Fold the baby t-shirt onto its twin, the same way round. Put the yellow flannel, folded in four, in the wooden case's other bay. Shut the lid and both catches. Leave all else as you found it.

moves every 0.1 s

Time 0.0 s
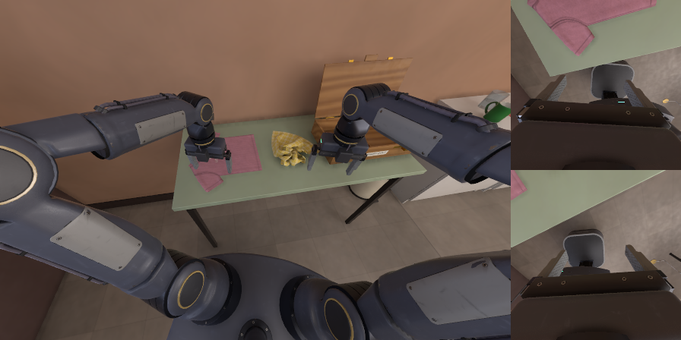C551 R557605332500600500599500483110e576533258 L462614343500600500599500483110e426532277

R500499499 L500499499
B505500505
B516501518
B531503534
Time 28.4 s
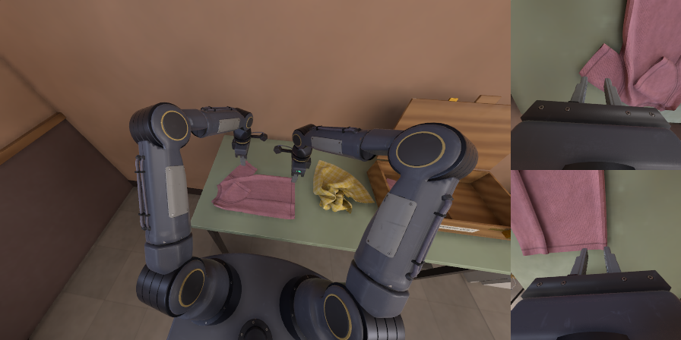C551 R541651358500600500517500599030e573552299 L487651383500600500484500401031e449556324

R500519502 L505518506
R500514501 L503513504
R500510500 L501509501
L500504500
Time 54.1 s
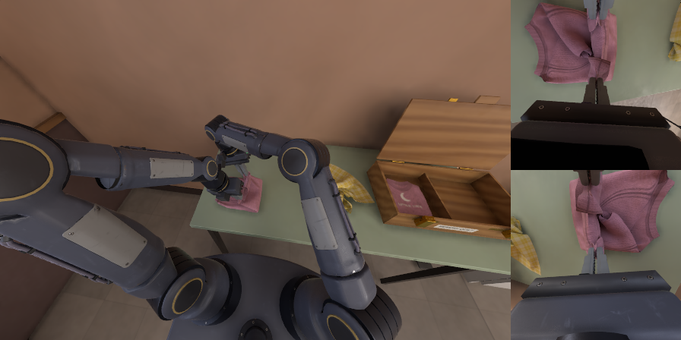C551 R487642358534593489408536514004e525569313 L482642331539591514591465478002e430532278

R481515502500499495500 L481515502499501496500
R484515502500500496500 L484515502499501496500
R486514502499500496500 L486514502500502496500
R488513502500500497500 L487513501500501497500
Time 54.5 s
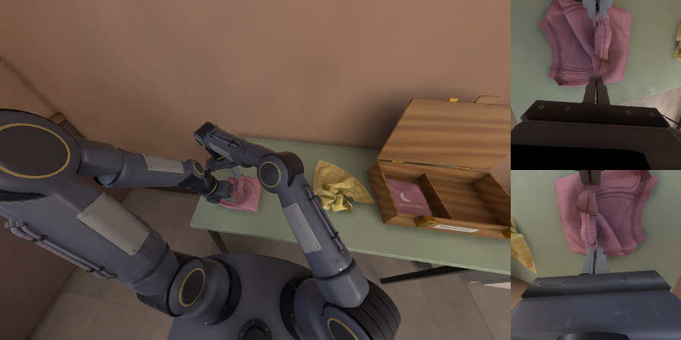C551 R480649359540591488410542513004e514580313 L475649332545589512588459477002e428533283

R490512502500500498500 L490511501500501498500
R494508501500500498500 L493508501
R496506500 L496506500
R498502500 L499502499500500499500
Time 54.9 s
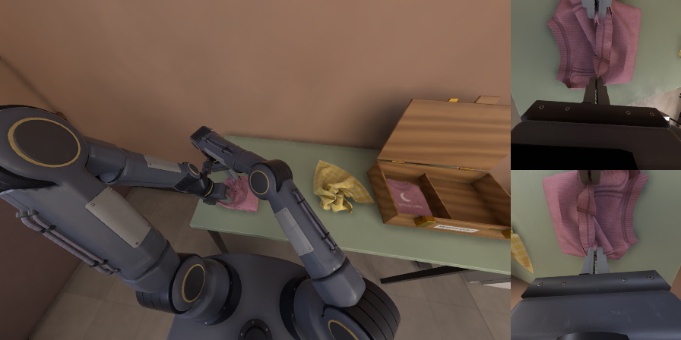C551 R477653360542590488411544513004e508588313 L472653332546588511587458476002e427535287

hold
hold
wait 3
R502499499 L502499499
hold
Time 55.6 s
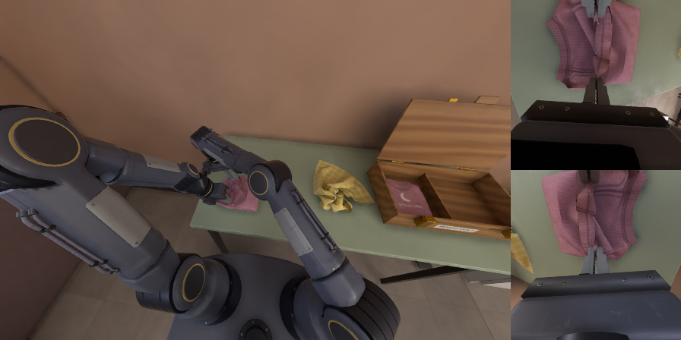C551 R477653360542590488411544513004e508588313 L473653332547588511587457476002e426535287

hold
R501500498
hold
hold
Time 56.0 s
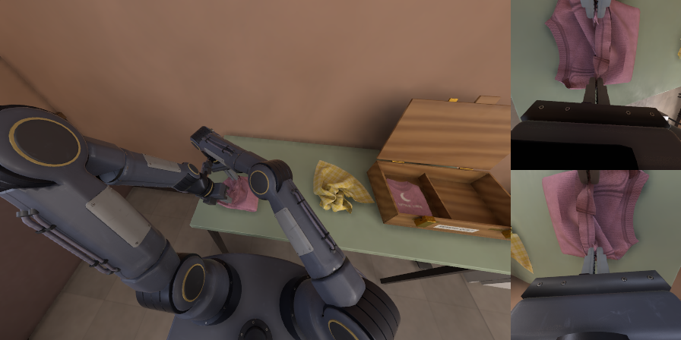C551 R477653360542590488411544513004e508588313 L473653332547588511587457476002e426535287

R499500500500500501500 L498500499500500501500
R497500500 L496501500
R496500500501499502500 L495501500500500501500
R495500500501499502500 L496501500500500501500
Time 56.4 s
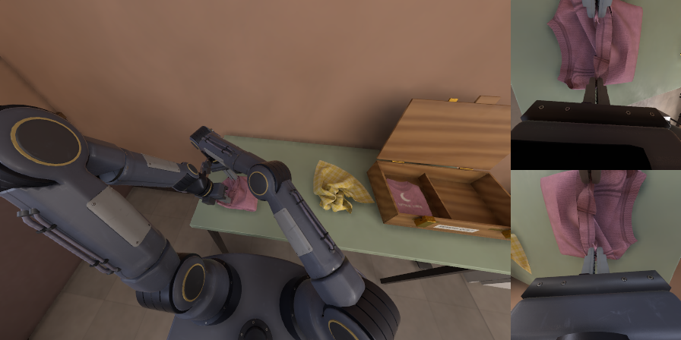C551 R476653360541591488410542513004e508588313 L471653333545588511588458476002e426535287

L498501499
hold
hold
L501499499
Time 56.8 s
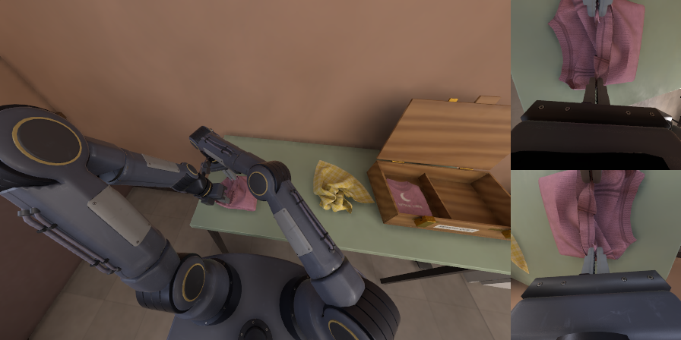C551 R475653361540591489410541513004e507589313 L470654333545589511588458476002e426535288

R500499499500500501511 L501499499500500501512
R499499499500500502500 L499498499
R497499499500501503515 L498498500500500500517
R496499499501501503500 L497499500501499500500
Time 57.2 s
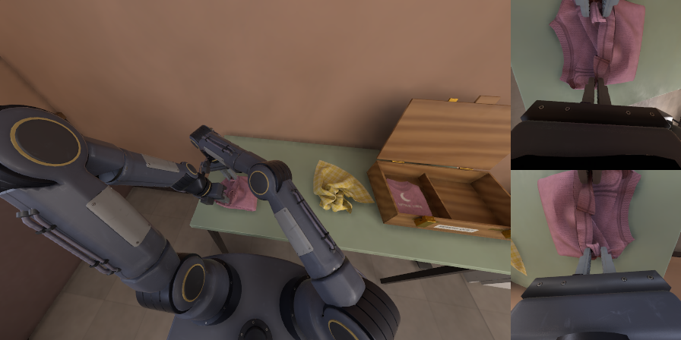C551 R474653361537592488409538513019e508588313 L470653333544589511588459476012e426535287

R497500500501500503504 L497499500501499501517
R497499500 L496499499
R497499500500500502500 L496499500500500501500
R496500499500500503500 L496499500500500502500
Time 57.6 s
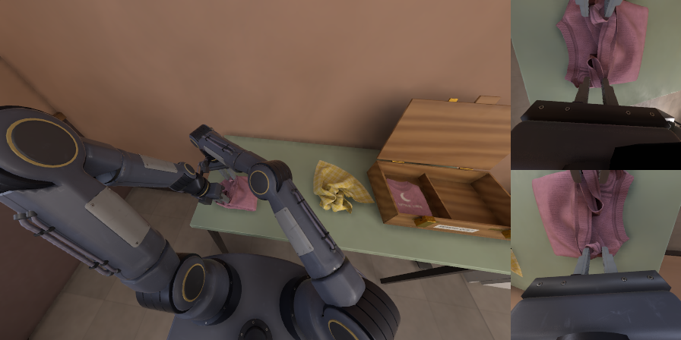C551 R472653361534594489407535513022e508588313 L468653333543590512589461477022e426535286

R497499499 L497499500
R497498499501500502500 L497499500500500501500
R496499500501500502500 L496499500500499502503
R497498500500500502500 L497498499
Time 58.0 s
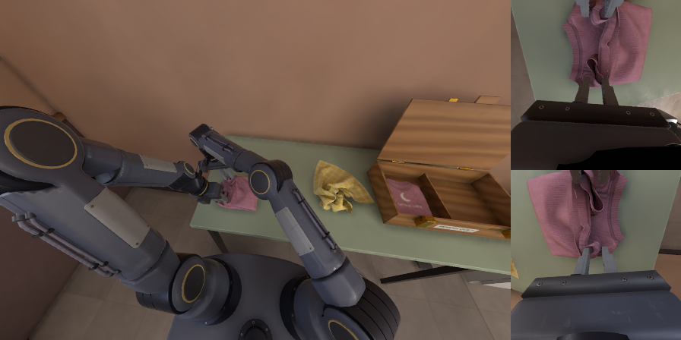C551 R470653361531595490406532514022e508588313 L466653334541591513590463477022e427535286

R497498499500500502500 L497498499501500501500
hold
L500499499500500501503
L501499499500500501497
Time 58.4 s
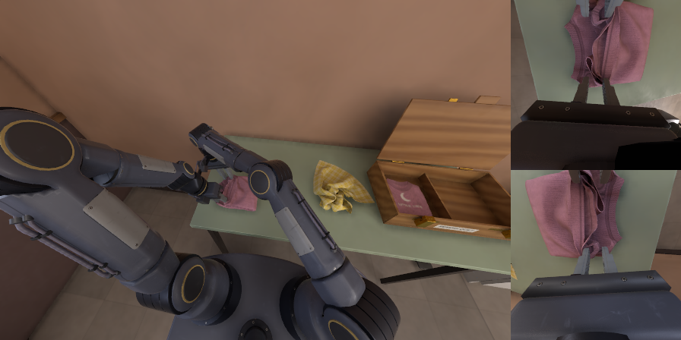C551 R470653361530595490406531514022e508588313 L465653334540591513590464477025e427534285

L501499499500500500500
L500500499500500500490
hold
L501499499500500500510
hold
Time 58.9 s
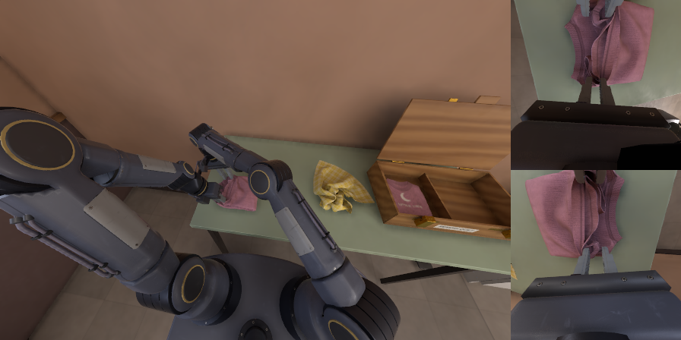C551 R470653361530595490406531514022e508588313 L465653334540591513590464477014e427534285

hold
hold
R500495499501501502503 L499495499500500501507
R498489499502502504504 L496491499501499503500
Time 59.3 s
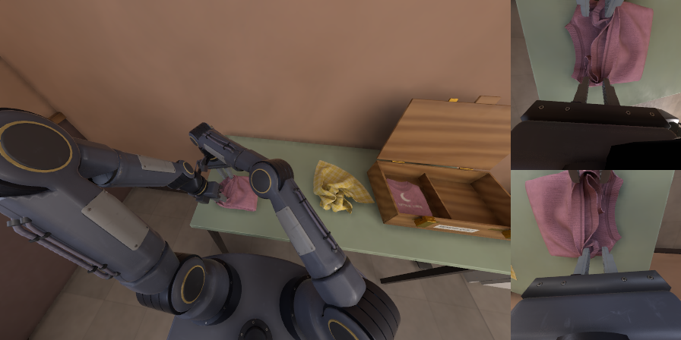C551 R469651361528596490405529515022e509587313 L464652334539591513591465477025e427534284

R498483499503504506500 L493486499501499504500
R498480499503504507506 L492483498501499505503
R499481500503505507500 L492483499501499506500
R499484499503507506500 L493485499500499505500
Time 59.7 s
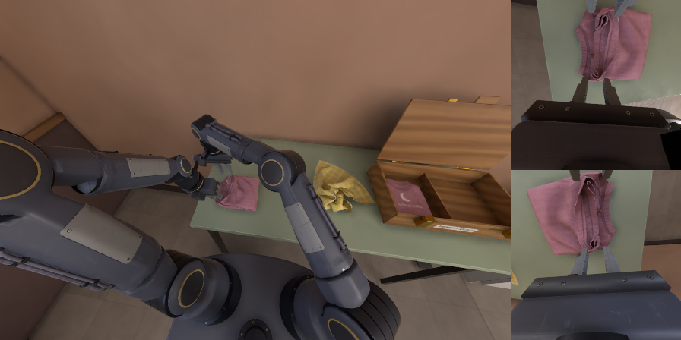C551 R468644362518598493405519523028e514578313 L461645334531594515594472478028e426532275

R502487499503512504500 L493487499500499504500
R504489499502515502500 L492489499500500503500
R505489498502517502500 L492489499500500503500
R507490497502517501503 L493489499499499503503
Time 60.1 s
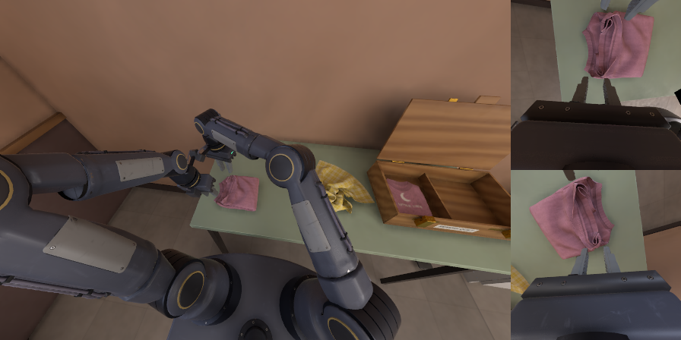C551 R470639361512599494412514545028e519573312 L457640334527595515595477479028e424532269

R509490497502517501500 L493490499
R511490497502517501504 L492490500500500502500
R512491496502517502500 L493491499500500503500
R513491495502517502500 L493491499499500503500
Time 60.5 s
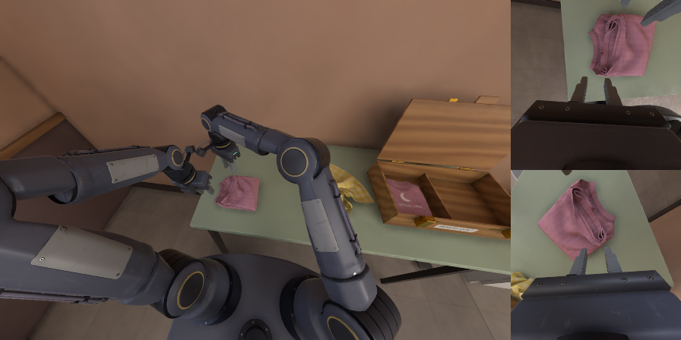C551 R474635360509599494426511567032e524567311 L454636334523596514596480480031e422532265

R514491495502517501500 L493491499499499503500
R514492495502517501503 L493492499500499503500
R515493495502517501500 L494492499500500503500
R515493495502517501500 L494492500500500503503
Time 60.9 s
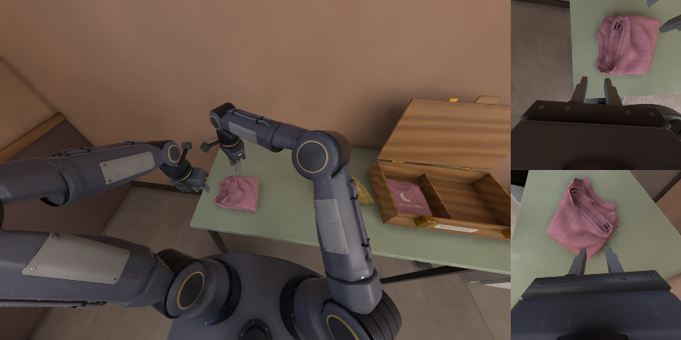C551 R480632358506600495446507584035e531560308 L450633334519597514597484481031e421533263

R514494495502516501500 L495493500499499502500
R515494495502517502500 L494493499499499502500
R515495495502517502500 L495494499500500503500
R514495495502517501503 L495494499500500503504
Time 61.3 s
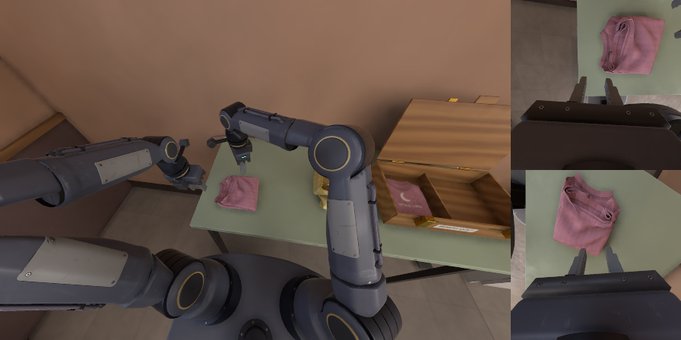C551 R486630356502600497470503595035e538554304 L447630334515598513597487481035e421533261

R513496495502517501500 L495494500500499503500
R512497495502516501505 L496495500499499503500
R511498495502517501500 L497495499
R510498496502517501500 L497496499500500502500
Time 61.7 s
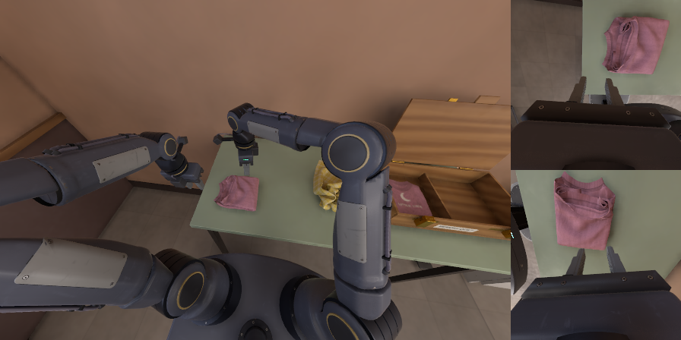C551 R491629355501600500495500600040e542549300 L445628334512598512598490482035e420533261

R509498495501517501500 L497496499500500502500
R509499495501517500500 L498496500499500502500
R508499496500517500500 L498496500
R508500496500517500500 L498496499500500501500
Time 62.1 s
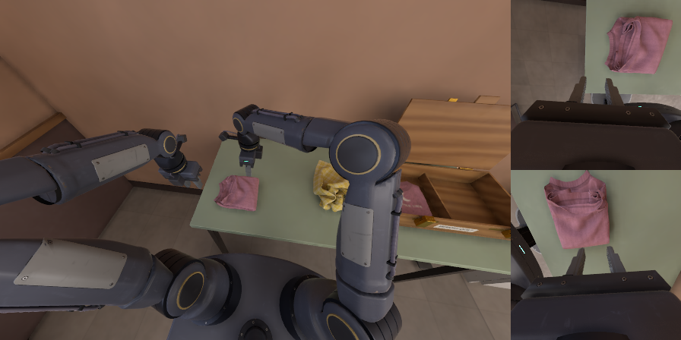C551 R494629353500600501518499598040e543546297 L444627335510599512598492483035e420533261

R508499495500517500500 L497496499500500501500
R508499495500517500500 L498496499500500502500
R507500495500517500500 L498496500
R507499495500517500500 L498496500499500501500
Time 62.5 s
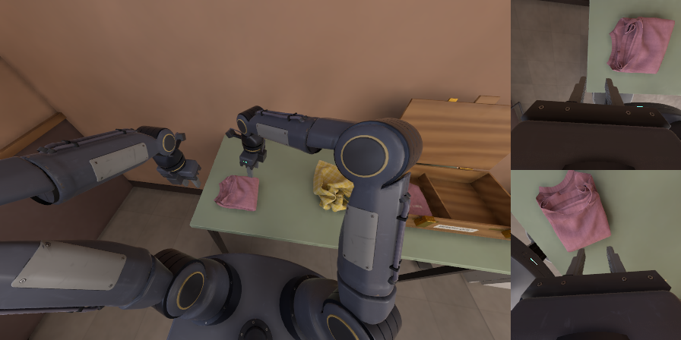C551 R497629351500600501546499589040e544544294 L443625335508599511598494483035e420533260

R507499495500517500500 L498497499499500501500
R507500495500517500503 L498497499
R507500495500517500500 L498497499500500502500
R507499495500517500500 L498497499
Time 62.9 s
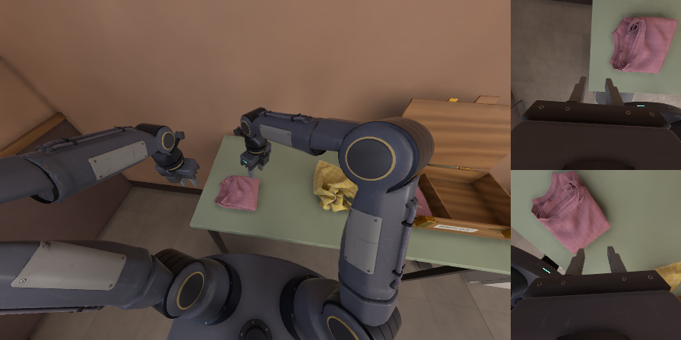C551 R500629350501600500568499573043e544542292 L441624335506599511598496483035e420533260

R506500495500516500500 L499497500499500501500
R506500494500516500500 L499497500
R506500494500517500500 L499498499500499501500
R506500494500518500500 L499498499500499502500
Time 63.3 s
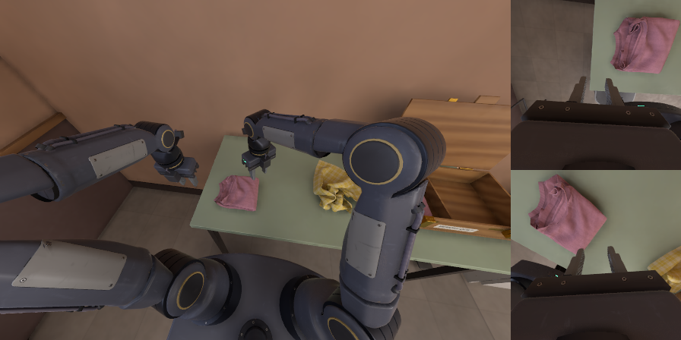C551 R502630347501600500584499554043e544540289 L441624335504599510599497484035e420533260

R506500495500517500500 L499498499
R505500495500517500500 L500498499500500501500
R505501494500517500500 L500498499500500501500
R505500494500516500500 L500498499499500501500
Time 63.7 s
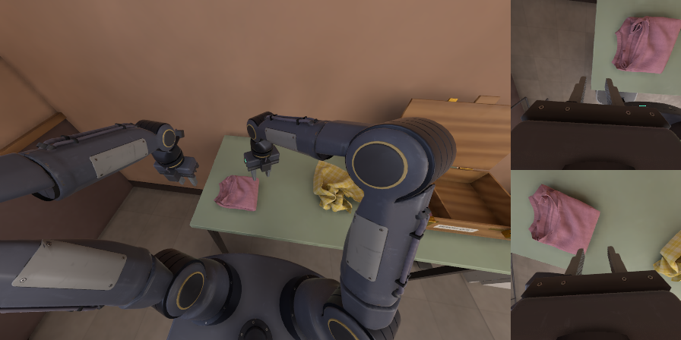C551 R505630346501600500595499530043e544539287 L440623335502600509599499484035e420533260

R504500496500513500500 L500499499499500501500
R502500497500510500500 L501499499500500501500
R501500498
hold
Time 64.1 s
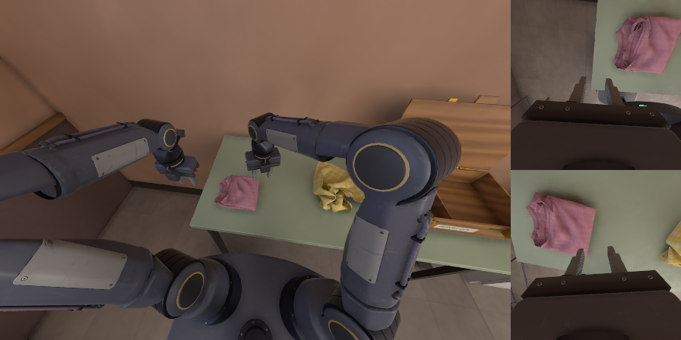C551 R505630345501600500598499518043e543538285 L440623335501600509599500484035e420533261

hold
R500502499501501500500 L502501500500504500500
R499504498501502500500 L503502502500508499504
R497507498500503500500 L505503503500511497500
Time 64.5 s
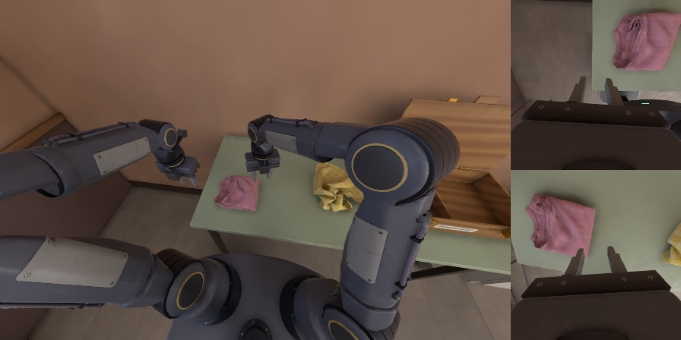C551 R504632345501600500599499516043e543538285 L441624336503600508597499476035e421533262

R496509498500504500497 L507503504500514497505
R496509498500505500500 L508504505501516497500
R497509497500505500500 L508504504501516496507
R497509498500505500500 L508504504500516496500
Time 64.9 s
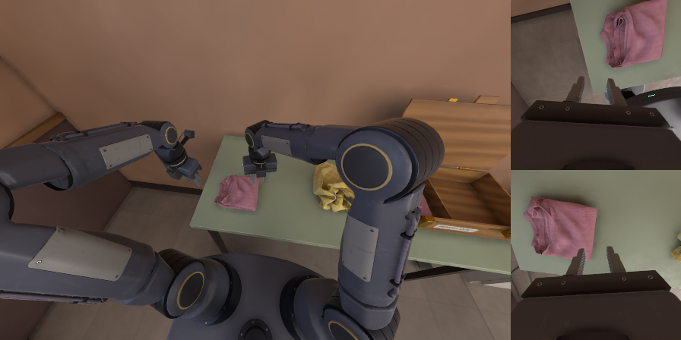C551 R503636344501600500600499509040e540539287 L444626338511599507588494453042e422532265

R497508498500505501500 L509504505500516497500
R497508498500504501500 L509505505501516497500
R497509498501504500497 L509505504501516497504
R497509498501505500500 L509504504500516496500
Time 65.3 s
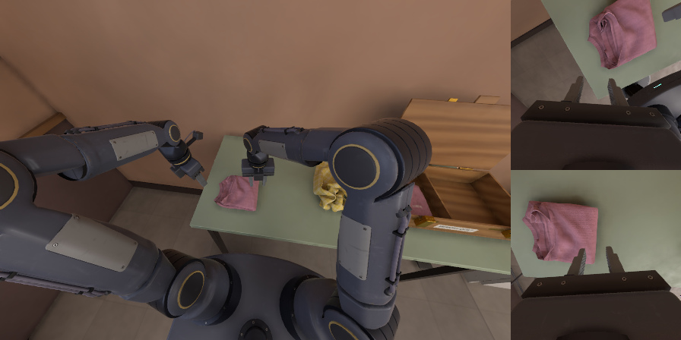C551 R501640344501600500600499502037e538540288 L448628341517598504574490433046e424532271

R498509498500505500500 L509504504500516496500
R498508499500504500500 L509504504501516497500
R498508499500504500500 L510504504501516497503
R499508498500505500500 L510504504500516497500
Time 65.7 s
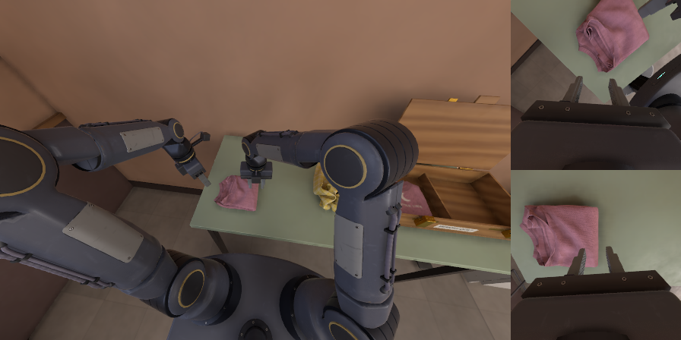C551 R500644343501600500600499495037e536542289 L452630343523597499555487417049e426532276

R499509498500505500497 L510505504500517496500
R499508499 L510505504502516495500
R499508499501502501500 L510504504504515494504
R500508498501502501500 L510504504505514494500
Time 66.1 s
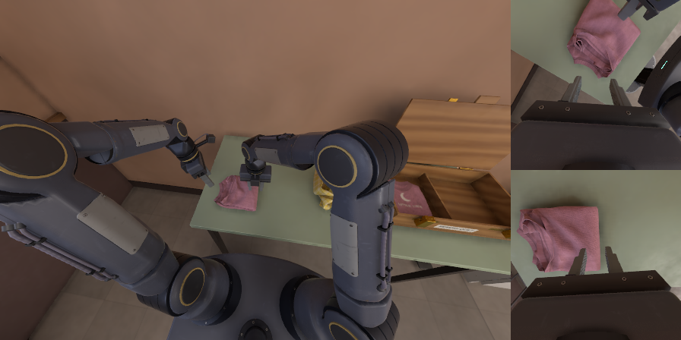C551 R499648343500600501600500490034e534543290 L456633345530595496532486406053e427533282

R500508498500501500500 L511504504505514493500
R499508499500501500500 L511505504505514493500
R499508499 L511505505505514493504
R500508498500501500500 L511504504505514493500e503503512
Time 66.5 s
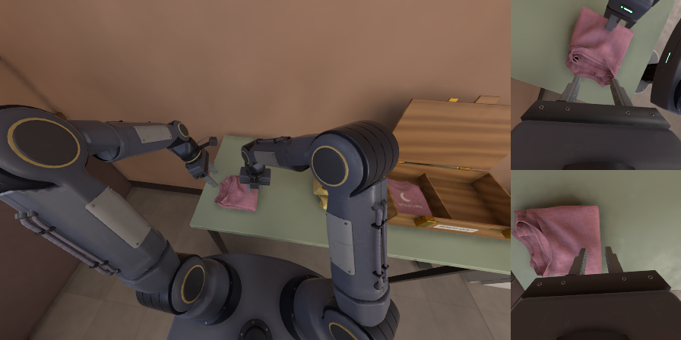C551 R499652343500600501599500489034e533544292 L461635347539592495510491401057e427535287

R501508499 L511504504505514493500
R501507499500501500500 L512505504505514493500
R500507499 L512505504505514493503
R500506499 L510503503504511494500
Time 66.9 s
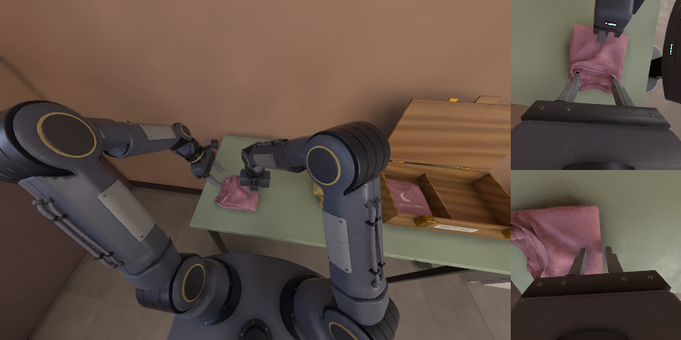C551 R499656343500600500599500488034e532545293 L465637349547588493489498401060e428537292

R500504499 L507502502503508496500
L504501500502504498500
R501500499
hold
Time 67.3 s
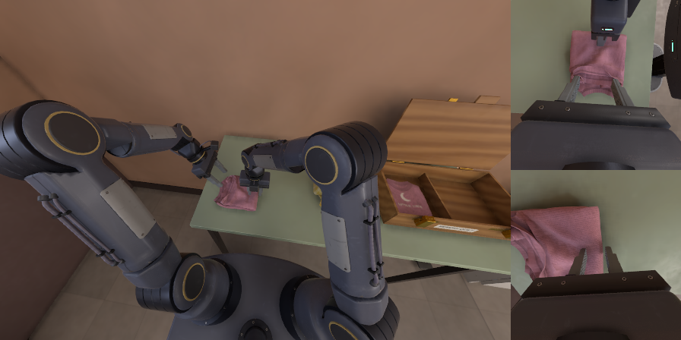C551 R499657343500600500599500488034e531546294 L467638350549587492484500401060e427538294

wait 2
R500500499
R500502499
R501503499
R501502499
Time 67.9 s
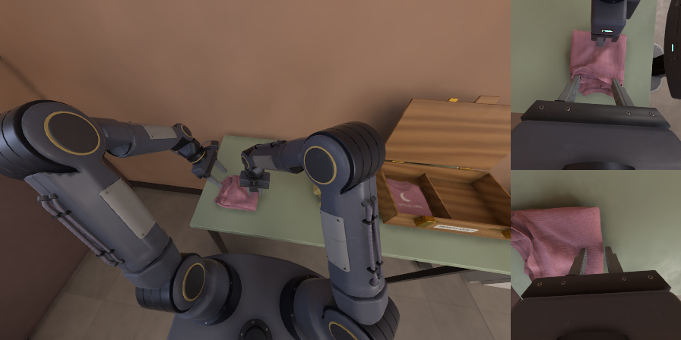C551 R499657343500600500599500488034e531546294 L467638350549587492484500401060e427538294

R501502499
R501503499
R501503499
R501503499
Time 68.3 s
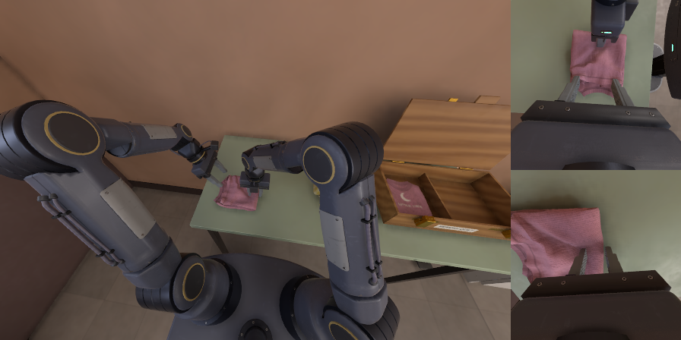C551 R499659343500600500599500488034e531547294 L467638350549587492484500401060e427538294

hold
hold
hold
R500502499500501500493
hold
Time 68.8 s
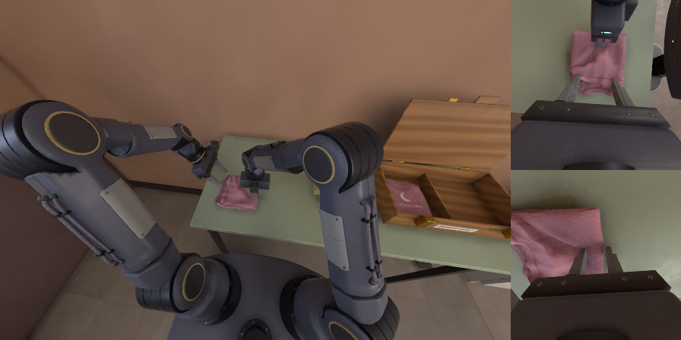C551 R498659343500600501599500487034e531547295 L467638350549587492484500401060e427538294

R500502499500500499488
R499502499
R499502499500500499490
hold
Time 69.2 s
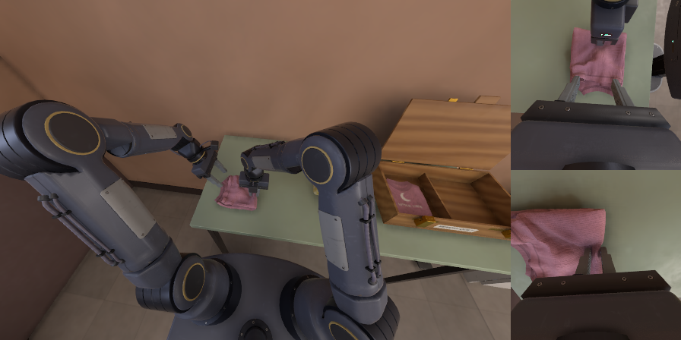C551 R498659343500600501599500487018e530547295 L467638350549587492484500401060e427538294

R501502499500500500491
R500503499500500500491
R499503499500500499497
hold
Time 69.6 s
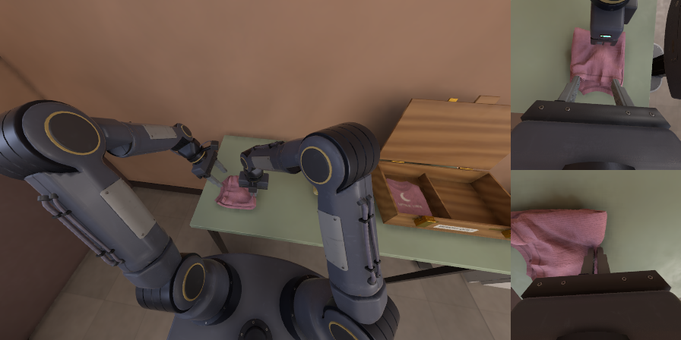C551 R497659343500600501599500487005e530547295 L467638350549587492484500401060e427538294

R499502499
hold
R499502498
R499503498500500500490
